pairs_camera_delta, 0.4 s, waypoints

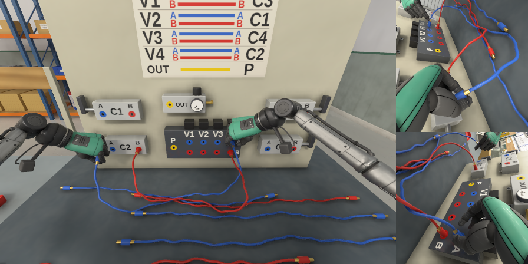R 134 44 608, -1 47 88, -100 0 -1, 9, tips 15 30 124, 15 64 125, 6 44 73, -10 41 62, -21 40 58. L -344 101 602, -4 54 84, -100 2 -6, 0, tips 22 -39 124, 17 -49 125, 7 -45 63, -10 -43 55, -22 -42 51. Base. Head 0 22. Camera 501, 0 -89 -46

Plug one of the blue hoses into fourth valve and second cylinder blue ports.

R: position x=+23 y=-21 z=-47 rotation rx=+0.1 ry=+5.8 rz=+2.9 grip=+2 thumb thumb_x=+0 thumb_y=-1 thumb_z=+0 index index_x=+0 index_y=+2 index_z=+0 middle middle_x=+0 middle_y=+0 middle_z=+1 ring ring_x=+0 ring_y=+0 ring_z=+2 little little_x=+0 little_y=+0 little_z=+2 | L: position x=-15 y=+22 z=-28 rotation rx=+1.4 ry=-15.7 rz=-6.9 thumb thumb_x=+1 thumb_y=-21 thumb_z=-9 index index_x=+3 index_y=+14 index_z=-6 middle middle_x=+0 middle_y=+0 middle_z=+0 ring ring_x=+0 ring_y=+0 ring_z=+0 little little_x=+0 little_y=+0 little_z=+0 | base forward=+0 left=+0 turn_left=+0.0
